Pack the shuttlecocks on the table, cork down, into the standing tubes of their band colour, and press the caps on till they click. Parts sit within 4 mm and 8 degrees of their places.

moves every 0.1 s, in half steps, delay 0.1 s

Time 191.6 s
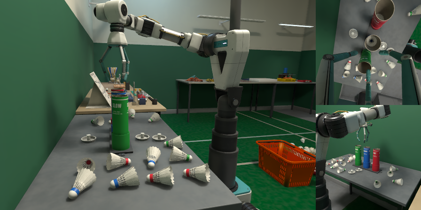C512 R456517479500600500600500502078t500455700i540523699m461522699e482445564

R554510466496482493500
R585520448494472489500
R603526436493466485500
R614530429490464484500
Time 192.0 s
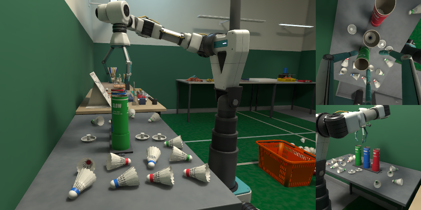C512 R462518475503600498600497509078t500455700i540523699m461522699e482446563

R618536428490462484500
R618546428490462484500
R614554429488460482500
R610564432490460482500
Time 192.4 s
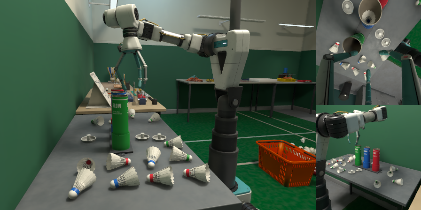C512 R480524464512599495595490529078t500455700i540523699m461522699e481452556

R607572433490460482500
R601580434490460482500
R599588436488460482500
R594594440488460482500
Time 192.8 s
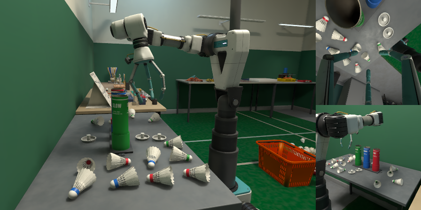C512 R497534453523597494585483549078t500455700i540523699m461522699e482461547

R592598442488460484500
R588602443488462484500
R585606446488462484500
R576606452490464484500
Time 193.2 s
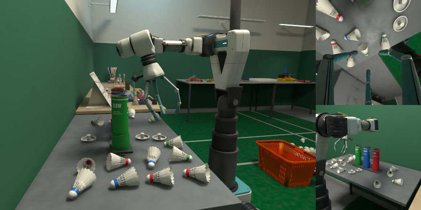C512 R511549444533594494571479567078t500455700i540523699m461522699e484474537

R565604458491466486500
R551596469492472489500
R536584478494480491500
R522556487495488495500
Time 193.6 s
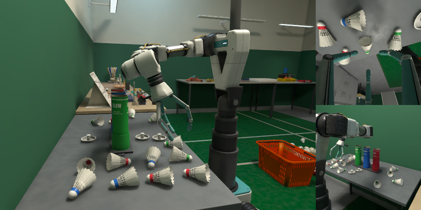C512 R522565437542591497555478580078t500455700i540523699m461522699e489488528

R511532494
hold
hold
hold
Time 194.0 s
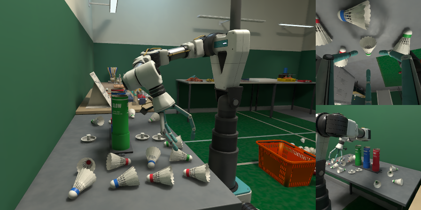C512 R525572436544590497550478584078t500455700i540523699m461522699e492493526

hold
R502528500t500503500i498499500m502499500
R500554500i496498500m504498500
R502572500502500502500t500506499i492495499m508496499
R502568500t500501500i499499500m501499500
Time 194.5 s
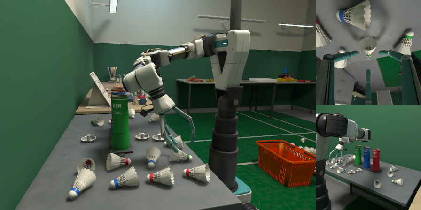C512 R525576436544590497550478584074t500457700i538522699m463522699e492495526

R502552500i501500500
R502536500
hold
R502508500
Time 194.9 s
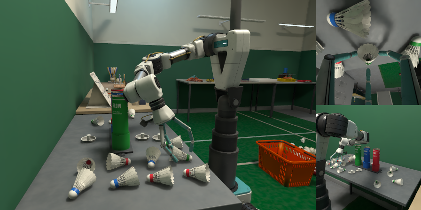C512 R525585436544590498551478583070t500458700i536521699m464520699e495499525

hold
hold
hold
Rt500506500i495498500m505498500
Rt500511500i490495500m510495500
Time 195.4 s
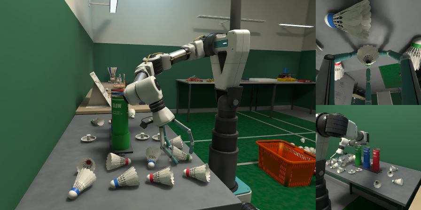C512 R525586436543590498551478583070t500458700i536521699m464520699e495500524

Rt500512500i490494500m510494500
Rt500512500i490494500m510494500
Rt500513500i490494500m510494500
Rt500513500i490494500m505497500
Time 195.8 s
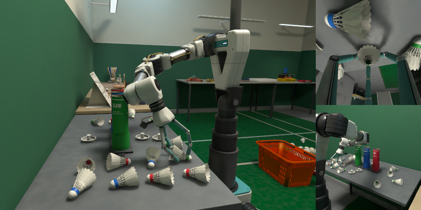C512 R525586436543590498551478583043t500473700i525515699m475514699e495500524

Rt500501499i497498499m504498499
Rt500499498i496498498m506497498
R500492500500500500500i498500498m508496497
R500478500t500506499i495497499m508495499
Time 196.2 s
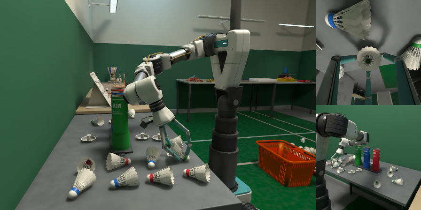C512 R525586436544590498550478583034t500477699i520511699m479513699e495500524

R496452501498500502500m505496499
R493424504499500506500m503498500
R481400508500500510500
R468382515501500516500t500502500i498498500m502499500
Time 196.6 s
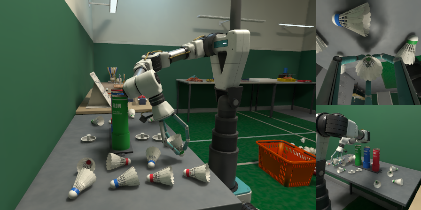C512 R524579436542591497551479584023t500482698i516510698m485509698e493497526

R453372520502500520500e470398521
R442368524503500524500
R430372529503500524500t500503500i497498499m502499500
R425378532503500524500
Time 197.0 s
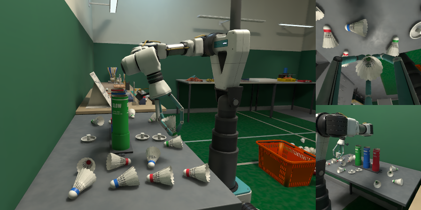C512 R515560439532595498553484583023t500482699i516509699m485509698e488482529

R418384536501500524500i496498499
R412386537501498524500t500503499m503498499
R408390540501500526500
R406394540503500526500
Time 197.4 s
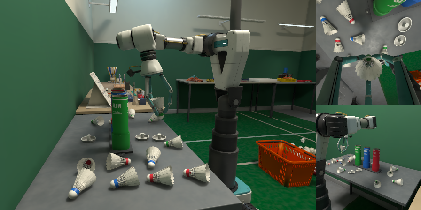C512 R501543445520598498555491583022t500483699i515510699m485509698e485467535

R404396540503500526500
R402398539503500526500
R398402542503500526500
R396406542501500526500
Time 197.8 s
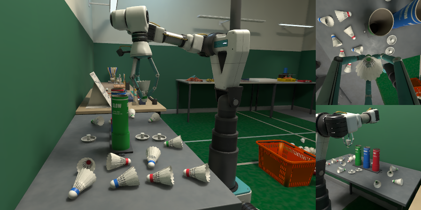C512 R485527451506600499555497583022t500483699i515510699m485509698e484455540

R395428544501500524500
R398460542501500524500
R412502537503500522500
R438540525502500518500
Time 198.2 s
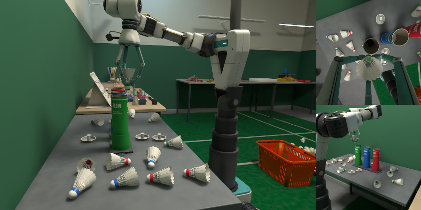C512 R468517458493600500556504583022t500483699i515510699m485509698e485447546

R464560516503500514500
R485562507
R496546501
R500528498
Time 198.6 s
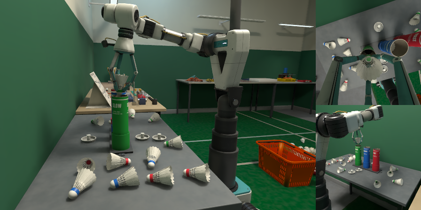C512 R461525461487599501555506583022t500483699i515510699m485509698e483449549

hold
hold
hold
R504498499
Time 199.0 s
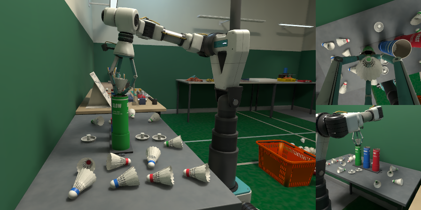C512 R461528461486599501555507583022t500483699i515510699m485509698e483450548

hold
Rm504499499
Rt500502499i498498499m503499499
R502498500498500492500t500501500i499499500m501500500
R502500500499500486500t500499500i501500500m499500500
R500502500497500478500t500498500i501501500m498500500
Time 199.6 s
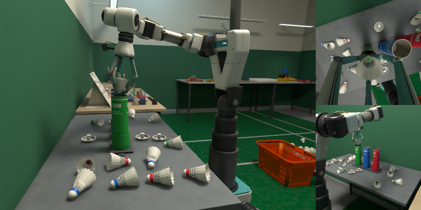C512 R461528461487599501555506583022t500483699i516510699m485509698e483450549

R500502500497500478500t500498500i502501500m498501500
R500500498498500482500t500497500i502501500m497501500
Rt500493500i506503500m494503500
Rt500490500i508504500m492505500
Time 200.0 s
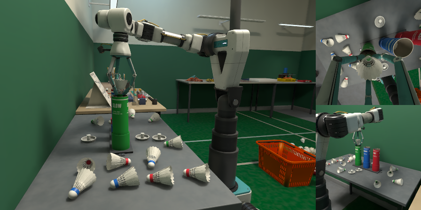C512 R461528461498600500556501583027t500481699i518511699m483510699e482454549

Rm493504501
Rt500495501
Rm498501501
hold
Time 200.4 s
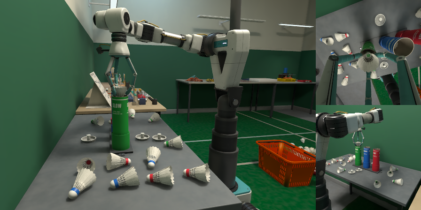C512 R461528461500600500556500583046t500471699i526515699m475515699e482455548

R504498499i501500501
hold
hold
hold
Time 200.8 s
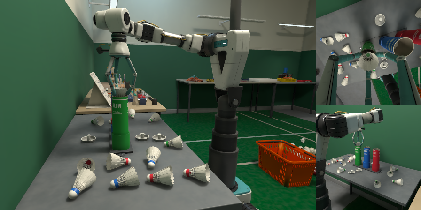C512 R462528461500600500556500583048t500469700i527515700m474515700e482455548

R504498499501500506500
R506498499500500510500
R508498500
hold
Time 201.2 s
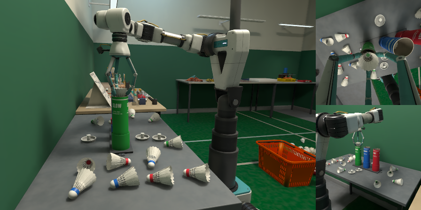C512 R461528461498600500556501583048t500469700i527515700m474515700e482454548

R504498499500500502500
hold
hold
hold
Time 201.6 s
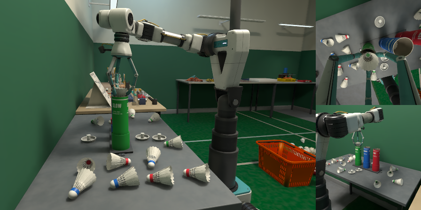C512 R462528461496600500555502583048t500469700i527515700m474515700e482453549

R504498499t500498500i501501500m498501500
Rt500493500i506504500m493504500
Rt500487500i511506500m488507500
Rt500488500i511506500m489506500
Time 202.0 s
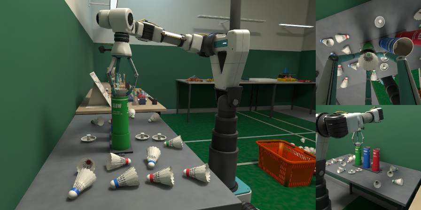C512 R462528461496600500555502583053t500467700i528516700m472516700e482453549

hold
hold
hold
hold
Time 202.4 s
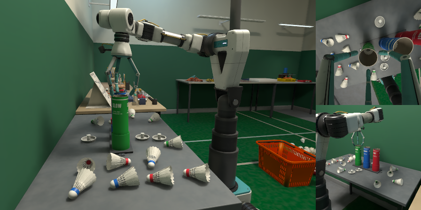C512 R462528461496600500555502583076t500455700i539522700m462522700e482453549

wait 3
R502486500501500496500
R505476495498498492500
R523468481494494493500
R545470462489490498500
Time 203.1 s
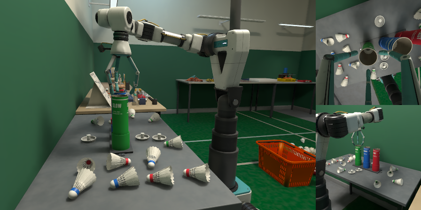C512 R462527461498600500555501583077t500455700i539522700m461522700e482453549

R572478442484484503500e505486485
R589492426481480506500e506490480
R596518421479478508500e504506481
R594548423477478509500
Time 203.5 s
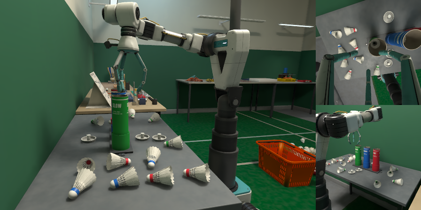C512 R472524452497600492548509587077t500455700i539522700m461522700e483451547

R585576429477476509500
R577596437475476507500
R569610447475476507500
R564618452475476507500
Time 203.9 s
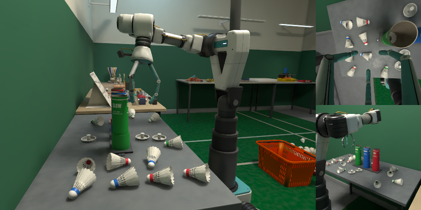C512 R484535440494598479536521591077t500455700i539522700m461522700e483456544

R558624457475476509500
R553626460477476509500
R546622466477476509500
R541616471479478506500
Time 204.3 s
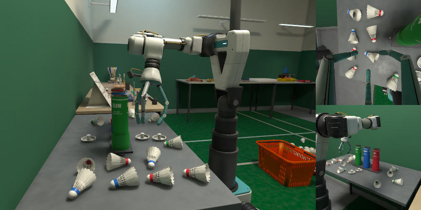C512 R492554433493594467523534591077t500455700i539522700m461522700e482467543

R530602477483482506500
R521586485487488505500
R514558491
hold
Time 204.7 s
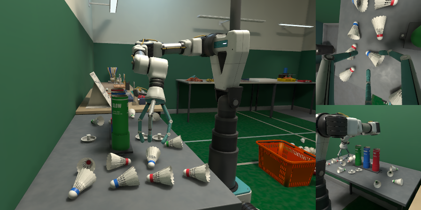C512 R497570429494590458514543589077t500455700i539522700m461522700e483479543

hold
hold
R502500500
hold
R502504500500498500500t500503500i497499500m502499500
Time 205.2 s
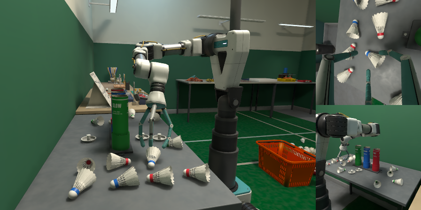C512 R497572428494590457513544589077t500455700i539522700m461522700e483481543

R500528500500494500500t500504499i495497499m505497499
R500554500500490500500t500502500i498499500m502499500
R500570500500488500500t500504499i496497499m505497499e508544498
R500568498t500499500i501501500m499501500
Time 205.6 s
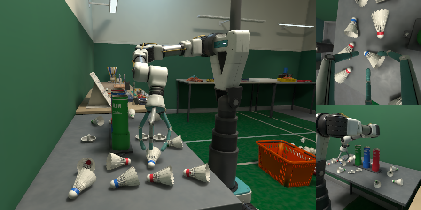C512 R497577428495590457510544589070t500458700i536521699m464520699e483484543

R502552500
R502534500t500498500
R502518500
hold
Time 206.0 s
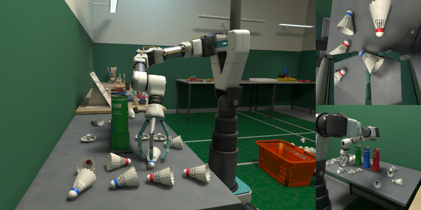C512 R497585428497590456507544590071t500458699i536521699m464521699e484489542

hold
hold
R502500500
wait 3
Rt500505500i495497500m504497500
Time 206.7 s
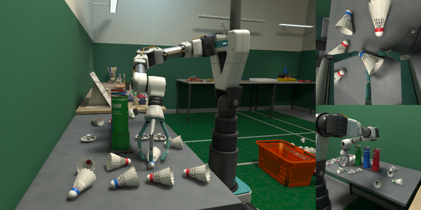C512 R497586428497590456507544590071t500458699i536521699m464521699e484490542

Rt500511500i491494500m509494500
Rt500512500i490494500m510494500
Rt500511500i490494500m510494500
Rt500511500i490494500m510495500
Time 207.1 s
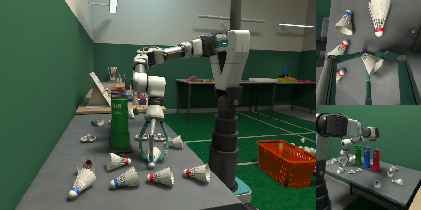C512 R497586428497590456507544590049t500469699i527516699m473515699e484490542

Rt500506500i490494500m510495500
Rt500501499i497499499m502499499
Rt500502499i496499498m504498498
R502492500t500503499i498500498m502499498
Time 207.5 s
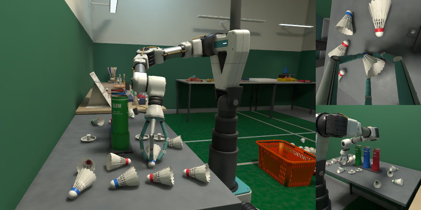C512 R497586428497590456507544589036t500474699i520511699m479512699e484490542

R502476500t500507499i495498499m506497499
R500450502502498502500
R498422502506498501500i495497499
R495394507510500500500t500502500i496497499m504498499
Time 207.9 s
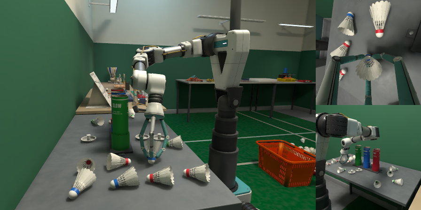C512 R497582429496590456507544590025t500481698i516510698m484509698e484488543

R491372514516500499500t500502500
R484360522520500498500t500503500
R479354529522500497500i496498500
R477354535522500497500t500503500m503498500
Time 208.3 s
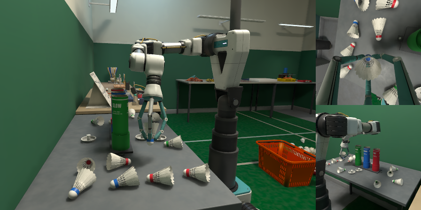C512 R495564431497593464507536593023t500481698i516509698m485509698e482477543

R472356541522500497500e500410508
R467358548522500499500t500503499
R462362553524500499500i496497498m504498499
R457368560524500499500t500502499i498498499m502499499
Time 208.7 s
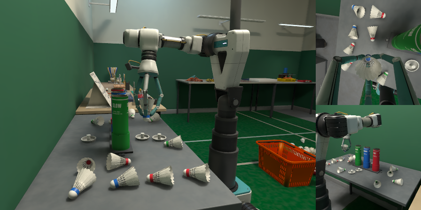C512 R490542439498597475508526596023t500482698i515509699m484509699e482463545

R451376567524500497500
R443390579522500497500
R435404591522500497500t500502500
R429422601524500499500
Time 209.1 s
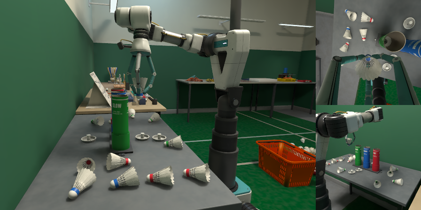C512 R482524450499599486508514599023t500481698i515509699m484509698e483452549

R424442608524500499500
R421462612524500499500
R418482617524500499500
R418500615522500499500
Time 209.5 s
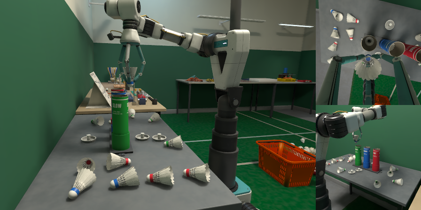C512 R470515468500600498508502600023t500481699i515509699m484509698e482447556

R421518610522500499500
R432536594520500500500
R448554574518500498500
R466558550
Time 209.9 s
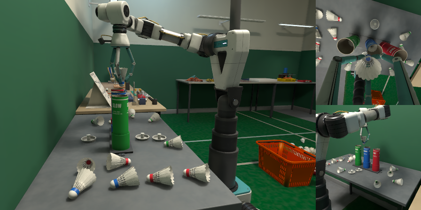C512 R458518486501600509508491599023t500481699i515509699m484509698e482447564

R481558528508500500500e495520507
R491544514e497516507
hold
hold
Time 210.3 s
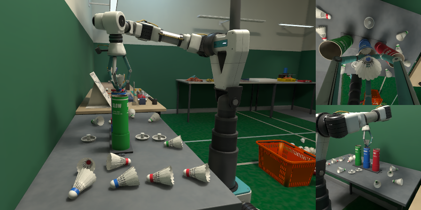C512 R455527491501599514508486599023t500481699i515509699m484509698e481450566

hold
hold
hold
R504500499492500500500t500501500i499499500m501499500
R504502499484500501500t500499500i500500501m500500501
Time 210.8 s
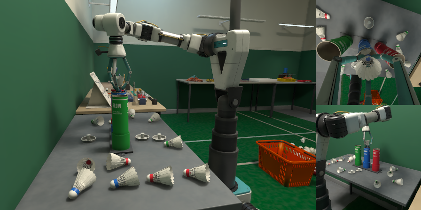C512 R454528491501599514508486599023t500481699i515509699m484509698e481451566

R504504501478500501500i501500500m499501500
R504504501476500503500t500498500i501501500m498501500
R502502502482500502500t500498500i502501499m498501499
Rt500497500i503502500m497502500
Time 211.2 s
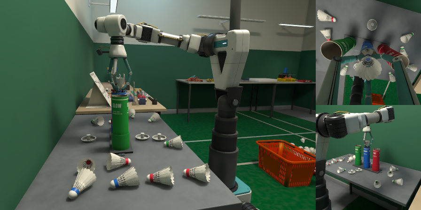C512 R454529491500600503508497600027t500479699i517510699m483510699e480452573

Rt500491500i509505500m492505500
Rt500486501i513507501m487508501
R504496497t500483501i516509501m484509501
R504492497t500485500i514508500m486508501
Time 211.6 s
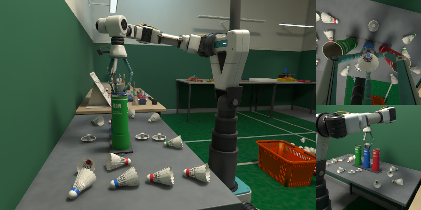C512 R454529491500600500508500600051t500467700i527516699m473516699e480453576

R504482499t500490500
R503472504i505503500
R494468532496508503500m498501500
R485472564493516504500
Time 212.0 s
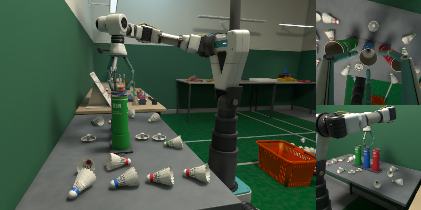C512 R454526491500600500508500600077t500455700i539522700m462522700e480453576

R475478605487526507500
R468484631483532508500
R465490646482538510500
R464498652482540510500e555518666
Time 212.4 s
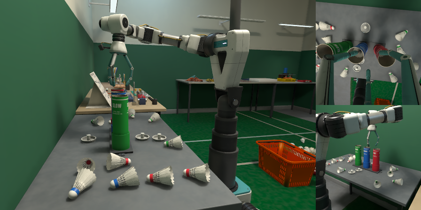C512 R450523506496600493521507597078t500455700i539523700m461522700e483452591

R464514651482540510500e563528656
R465532646482540510500e570534649
R467558638482538510500e573544636
R472580629482540510500e574552621
